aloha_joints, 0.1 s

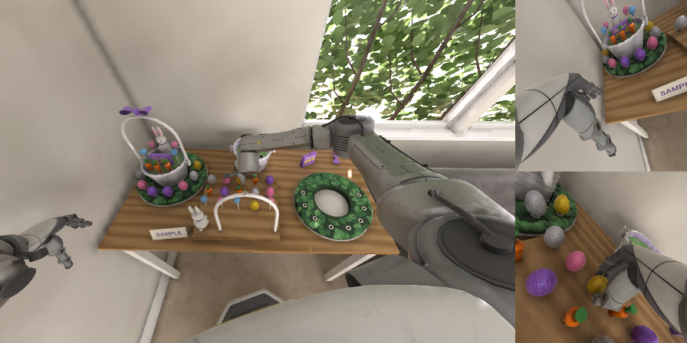R joints 66 40 -82 87 -143 59 -101, 657 -101 67, 0 0 -100, 100 0 0, 32, tips 15 26 134, 25 75 135, 7 74 135, -11 44 69. L joints -12 58 0 134 37 -72 35, 465 442 184, 0 0 -100, -100 0 0, 104, tips 9 10 133, 25 -112 135, 6 -113 135, -11 -113 131. Torso joints 788. Base. Head -17 49. Camera 130 -21 724, 63 -19 -75, -29 -96 0
[-0.205, 1.007, -0.007, 2.341, 0.650, -1.249, 0.613, 1.00, 0.009, 0.010, 0.133, 0.025, -0.112, 0.135, 0.006, -0.113, 0.135, -0.011, -0.113, 0.131, 1.143, 0.693, -1.431, 1.520, -2.495, 1.028, -1.767, 0.31, 0.015, 0.026, 0.134, 0.025, 0.075, 0.135, 0.007, 0.074, 0.135, -0.011, 0.044, 0.069, 0.788, 0.000, 0.000, 0.000, -0.298, 0.851]

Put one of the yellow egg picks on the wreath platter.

[-0.205, 1.007, -0.007, 2.341, 0.650, -1.249, 0.613, 1.00, 0.009, 0.010, 0.133, 0.025, -0.112, 0.135, 0.006, -0.113, 0.135, -0.011, -0.113, 0.131, 1.144, 0.692, -1.431, 1.520, -2.495, 1.028, -1.767, 0.17, 0.014, 0.030, 0.133, 0.026, 0.072, 0.134, 0.007, 0.072, 0.134, -0.011, 0.044, 0.066, 0.788, 0.000, 0.000, 0.000, -0.296, 0.851]
